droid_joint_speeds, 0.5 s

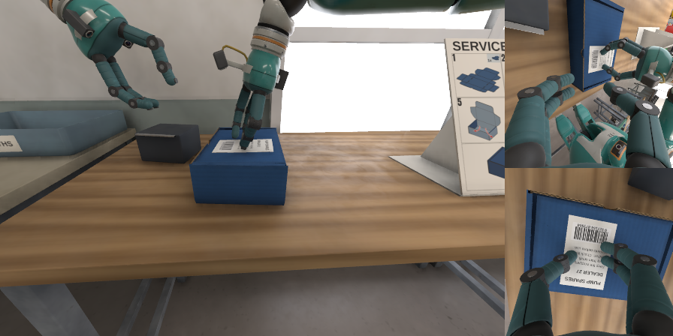R joints 98 37 -64 78 89 -79 50, 561 10 93, 1 29 -96, 98 16 6, 35, tips 0 -26 145, 12 25 147, -12 26 146. L joints 102 72 -78 83 -44 66 -70, 559 159 179, -4 -66 -75, -5 -75 66, 43, tips 0 31 146, 12 -29 147, -12 -29 147. Torso joints 419. Base. Head -1 26. Camera 192 -2 201, 90 -1 -44, -2 -100 0

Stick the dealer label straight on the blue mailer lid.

[0.04, -0.02, 0.01, -0.01, 0.01, -0.03, 0.02, 0.73, 0.000, 0.000, 0.000, 0.000, 0.000, 0.000, 0.000, -0.002, 0.001, 0.00, 0.01, 0.00, 0.01, 0.00, -0.01, 0.01, 0.66, 0.000, 0.000, 0.000, 0.000, 0.000, 0.000, 0.000, 0.000, 0.000, 0.000, 0.000, 0.000, 0.000, 0.00, 0.00]
